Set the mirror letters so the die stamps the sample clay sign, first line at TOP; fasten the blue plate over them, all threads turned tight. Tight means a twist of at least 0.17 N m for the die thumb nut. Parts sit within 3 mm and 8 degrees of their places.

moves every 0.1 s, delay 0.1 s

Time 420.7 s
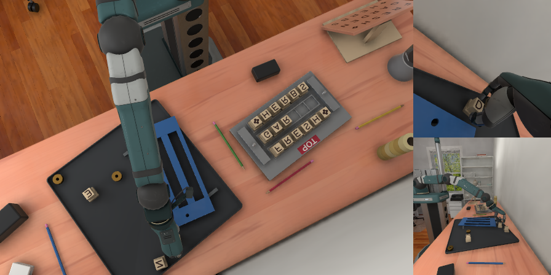C576 R484764240497600496524497403021t515521624i515570626m507543574e460677349

Rt500504500i500493500
Rt500504500i500494500
Rt499500500i500499500
R499500501500501499500t500501500i500499499
R499501500500504497500m500500499
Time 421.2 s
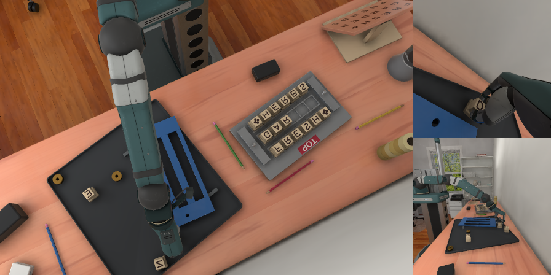C576 R484765240497600496524496403014t515525625i515563626m507543574e460677349

R498501500501508494500
R498501500501515489500
R497500500501521483500
R496501501500526479500
R496501502498527476500
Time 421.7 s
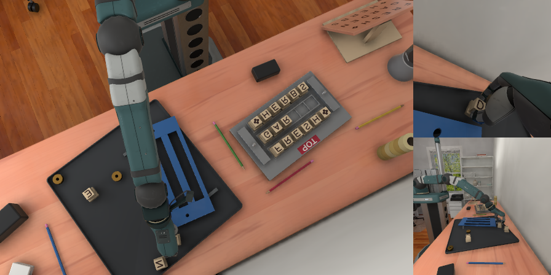C576 R484765240512599496504496400014t515524625i515563625m507544573e459676349

R496502503495527475500
R496502503492526474500
R496503504489523473500
R496504504487521473500
R497504505485517474500
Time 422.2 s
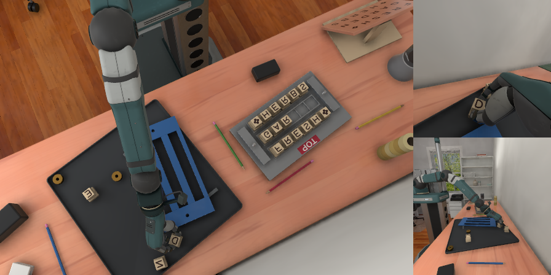C576 R484766240547584473457495410014t515524625i515563625m507544573e457669349

R497504504485513476500
R498504503488509482500
R499502501491505488500
R500501501495502494500
R500500500
